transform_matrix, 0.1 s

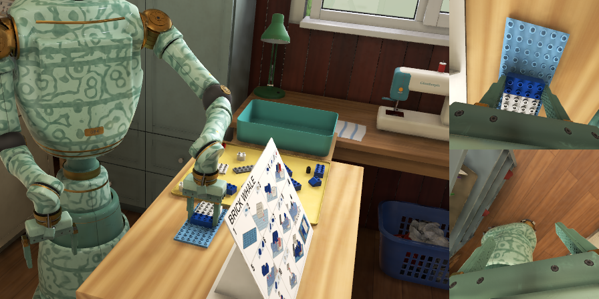R 358 -203 713, 0 0 -100, 0 -100 0, 110. L 527 171 825, 1 0 -100, -77 -64 0, 62. Base. Camera 1485 -445 1579, -74 52 -43, 54 84 7
right matrix: 1.000 0.000 -0.001 0.358 0.000 -1.000 0.000 -0.203 -0.001 0.000 -1.000 0.713; gripper: 0.110
left matrix: 0.638 -0.770 0.006 0.527 -0.770 -0.638 0.000 0.171 0.004 -0.004 -1.000 0.825; gripper: 0.062
base: 0.000 0.000 0.000

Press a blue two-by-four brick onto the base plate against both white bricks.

right matrix: 1.000 0.000 0.000 0.358 0.000 -1.000 0.000 -0.203 0.000 0.000 -1.000 0.713
left matrix: 0.638 -0.770 0.005 0.527 -0.770 -0.638 -0.001 0.171 0.004 -0.003 -1.000 0.826; gripper: 0.052
